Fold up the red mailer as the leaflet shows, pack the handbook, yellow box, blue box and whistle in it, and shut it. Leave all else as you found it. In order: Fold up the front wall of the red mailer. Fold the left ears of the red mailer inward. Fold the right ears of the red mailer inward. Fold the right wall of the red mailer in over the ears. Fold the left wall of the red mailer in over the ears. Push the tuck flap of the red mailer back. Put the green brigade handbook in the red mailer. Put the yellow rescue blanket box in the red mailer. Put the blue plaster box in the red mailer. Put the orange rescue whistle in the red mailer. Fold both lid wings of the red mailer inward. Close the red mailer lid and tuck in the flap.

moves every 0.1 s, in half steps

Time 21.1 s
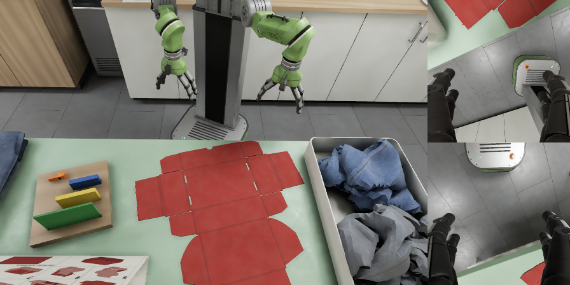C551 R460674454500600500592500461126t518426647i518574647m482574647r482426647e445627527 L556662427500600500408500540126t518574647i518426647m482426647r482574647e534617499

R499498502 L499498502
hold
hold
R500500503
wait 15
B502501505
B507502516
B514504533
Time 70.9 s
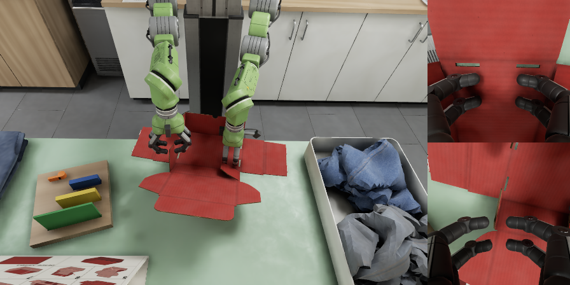C551 R464672378499599488599502513021t519480630i518517629m482518629r482483629e454618459 L514698394500600500487499401048t518531631i518467631m482468631r482532631e533638468

R488526460505542497500
R493548467512516497500t500503500i500498501m500497500r500503500 Lm500503502r500501502
R497554475511502499500t500506500i500495500m500495500r500505500 Lt500500501
R501544483i500495500m500495500r500505500
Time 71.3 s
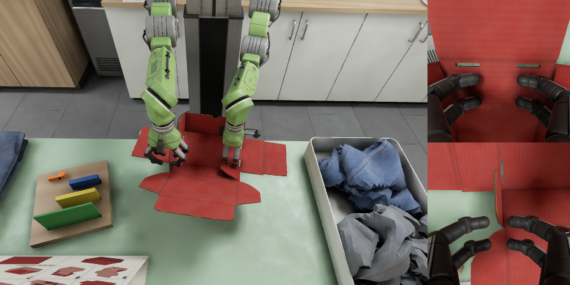C551 R462678371499600493599500487023t519481631i518520631m482519631r482481631e454613450 L514698394500600499487499401048t518531631i518467630m482468630r482533630e533638469

R503526490t500504500i500495500m500495500r500505500
R507512495i500495500m500495500r500505500 Lt501501502
R507504495t500503500i500495500m500495500r500505500 Li500504503
Rt500503500i500495500m500495500r500505500
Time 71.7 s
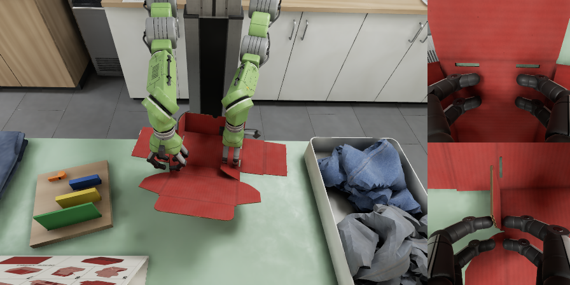C551 R463682369499600494599500488010t519486631i518513631m482512631r482488631e454614449 L514698394500600499487499401048t519531631i518467630m482468630r482532630e533638468

Rt500504500i500495500m500495500r500505500
R500502500498500499500t500504500i500495500m500495500r500505500 Lr500502503
R504498514487500500500t500504500i500495500m500495500r500505500
R507494529476500504500t500504500i500496500
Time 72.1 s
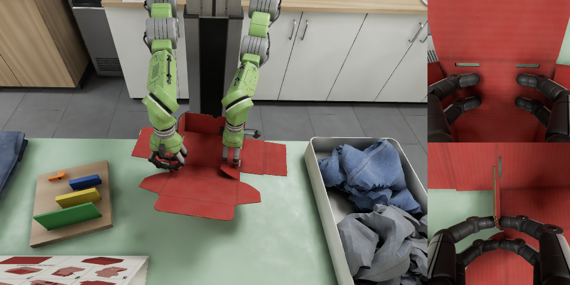C551 R463682370499599490599499488001t519491631i518507631m482507631r482493631e454616452 L514698394500600499487499401047t519530631i518467630m482468630r482532630e533638468

R509494540471500505500t500503498i500495497m500495497r500505497e498576601 Li500505503e502508507
R506498543469500503500t500509493i500485489m500485489r500515489
R506504543469500503500t500515488i500477481m500477481r500523481 Lt499502502
R506508541471500505500t500516487i500476479m500476479r500525479 L503534505
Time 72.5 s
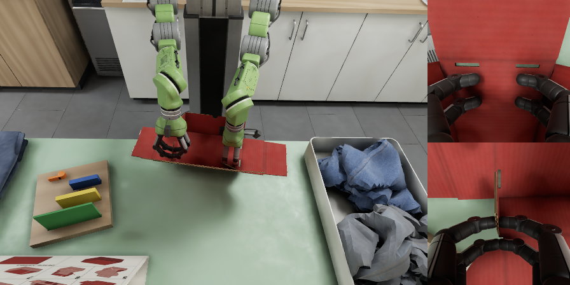C551 R464680379497595468599499488000t519492630i518506630m482505630r482495630e454631473 L514698394500600499488499401047t519530631i518468630m482468630r482532631e533638468

R503510531479500504500t500517487i500474479m500475479r500525479 L506502502t499503501
R502512520486500502500i500474480m500475480r500525480 L508464499501498498500
R500514516489500501500 L512426494497490500500t500501500i500502501
R500516523488500503500 L514404498494484501500t501500499i500498499m500499500
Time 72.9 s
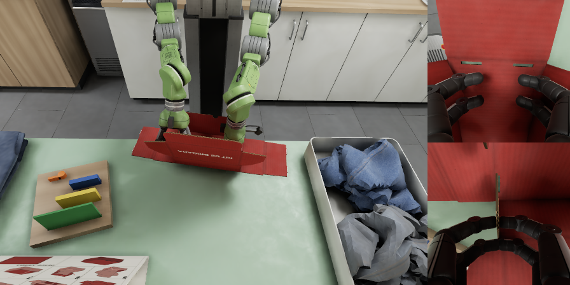C551 R465680382495589455599499488000t519492630i518507629m482505629r482495630e453637485 L516691393500600499490499400046t518533632i518472633m482471632r482534633e534637469

R502520527488500503500 L517402504493478502500t501499499i500497498m500497499r500500499
R501520521488500503500 L515410504493472502500t500497499m500505498r500498498
R500518516490500502500 L515442504493454505500t500492500i500504499m500508499r500492498
R500518513493500502500 L513476506495434509500t500490499i500506499m500506499r500489498
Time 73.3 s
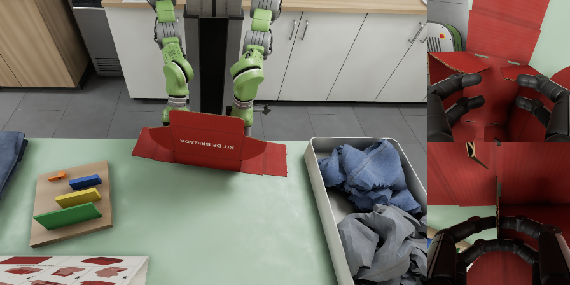C551 R465681386494585448599500488000t519493630i518506630m482505629r482495630e452640493 L519674394499600494513494401044t518529631i518470631m482474631r482531632e535633470

R499516507497500500500 L514494508495424509500t500494499m500504499
R499514504 L514496508495424509500t500497500i500506500m500502500
L512496510494424511500t500499498i500507497m500507497r500495497
L512496510494424511500t500502500i500502500m500501500r500499500
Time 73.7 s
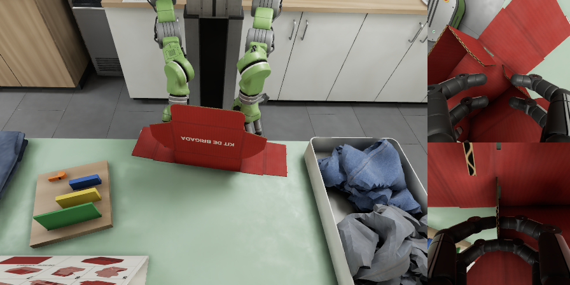C551 R466682387494584446599499488000t519493630i518506630m482505629r482495630e451640495 L522672396496599488563494423029t518523630i518478630m482479630r482522630e538634475

L512496510494424511500t500500499i500504499m500503499r500496499
L511496509494424511500t500493498i500512496m500511496r500488496
L511496509494424511500t500499500i500502500m500501500r500499500
L511496509494430511500t500501502i500496502m500495502r500505502
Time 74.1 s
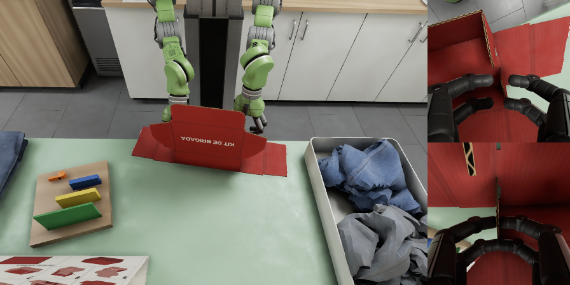C551 R466682387494584446599499488000t519493630i518506630m482505629r482495630e451641495 L524671397496598482595497468018t518519629i518486628m482486627r482515627e539635481

L505498507497454507500t500503502
L500500503499482502500
hold
Li500499500
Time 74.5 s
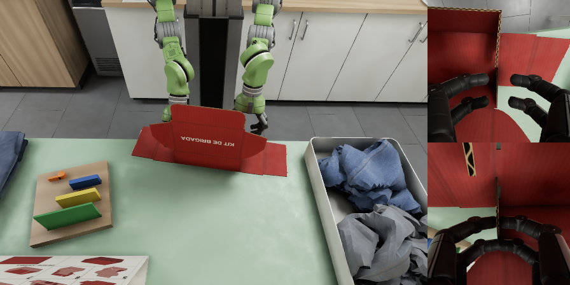C551 R466682387494584446599499488000t519493630i518506630m482505629r482495630e451641495 L525671398498598479599500488028t518522631i518479631m482478630r482522630e539635483

hold
hold
L500500503
L502498504
hold
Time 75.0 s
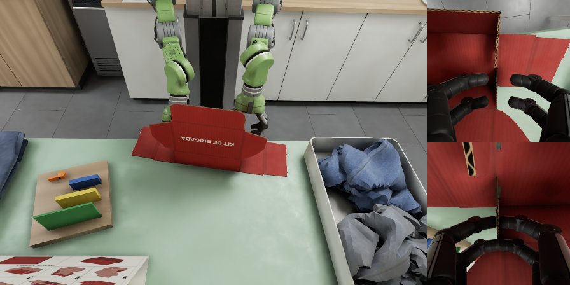C551 R466682387494584446599499488000t519493630i518506630m482505629r482495630e451641495 L525671398498598479599500488028t518522631i518478631m482478630r482522630e539635483

hold
hold
R499514504t500515489i500476482m500477482r500524482 L498538490
R499516507t500514490i500477483m500478483r500522483 L496574479500502500500t500497500i500503500m500503500r500497500
R499518507i500478484m500479484r500522484 L497586482t500494500i500505500m500505500r500495500
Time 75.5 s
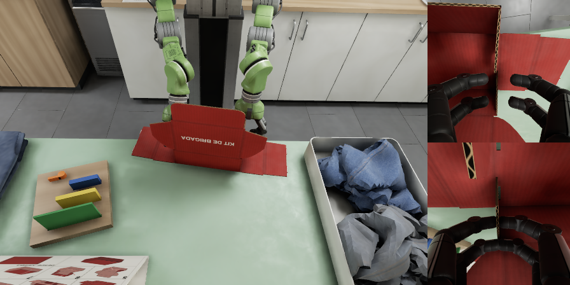C551 R466682387494584446599499488000t519492630i518506630m482505629r482495630e451641495 L525678396498598480599500487027t518522631i518479631m482479630r482522630e539637482

R499518507t500513491i500479485m500479485r500521485 L497572488i500505500
R499518507m500480486 L498548496i500505500m500505500r500495500
Rr500520486 L498522499t500498500i500505500m500505500r500495500
L497506500t500498500i500505500m500505500r500495500
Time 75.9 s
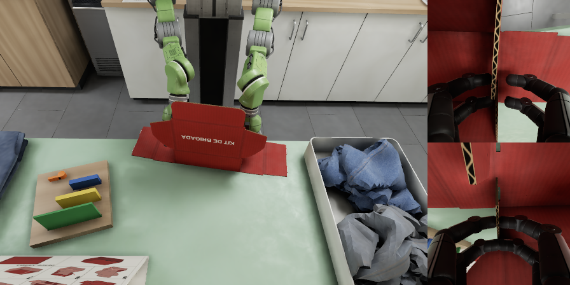C551 R466682388494583445599499488000t519492630i518506630m482505629r482495630e451641496 L524689395498598480599500487016t518516631i518485631m482485630r482516630e539640482

Lt500497500i500505500m500505500r500495500
Rt499512492i500480486m500481487 Lt500496500i500505500m500505500r500495500
L500500500t500496500i500505500m500505500r500495500
Lt500496500i500505500m500505500r500495500
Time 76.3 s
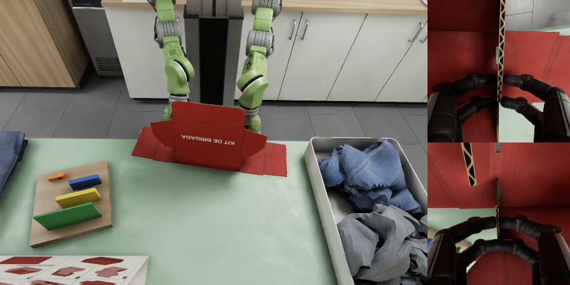C551 R466682388494583445599499488000t518492630i518506630m482505629r482495629e451641496 L524689395498598479599500487006t518512631i518491631m482491631r482510630e539640482

R499518504 Lt500496500i500505500m500505500r500495500
Lt500496500m500500499r500501500
L500502500502500501500t500498498i500504497m500504497r500496497
L500516497506500499500t500494495i500511492m500512492r500488492
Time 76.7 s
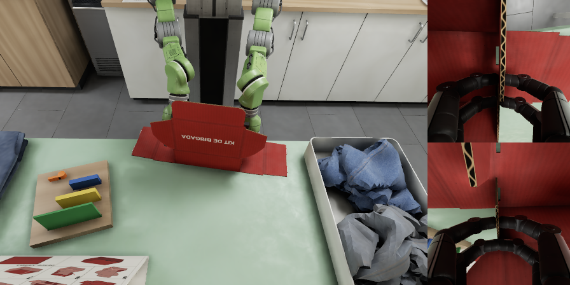C551 R466682388494583445599499488000t518492630i518506630m482505629r482495629e451641496 L524689395497598480599500487000t518509631i518493631m482492630r482509631e539640482

L499530494511500499500t500490492i500517487m500518488r500481488
L499540494517500498500t500488492i500518487m500519488r500481488
L501550496520500498500
L500558500522500498500
